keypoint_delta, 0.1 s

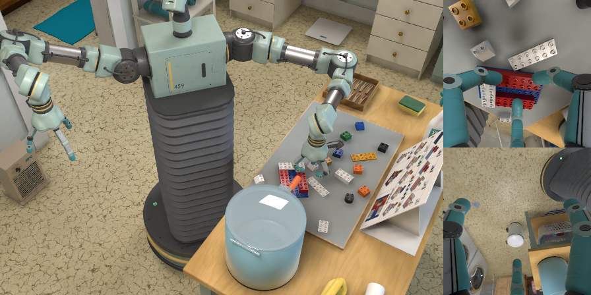R -525 1087 1049, 0 100 0, 96 0 28, 142, tips 0 -82 147, 71 41 147, -71 41 147. L 305 1345 1151, 0 100 1, 64 1 -77, 49, tips 0 32 133, 28 -16 133, -28 -16 133. Base. Camera 1426, -1 73 69, 100 1 0

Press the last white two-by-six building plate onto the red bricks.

R500500500501500499501500499 L539515458501500505501501493t500500500i499500500m500500500 B500500500
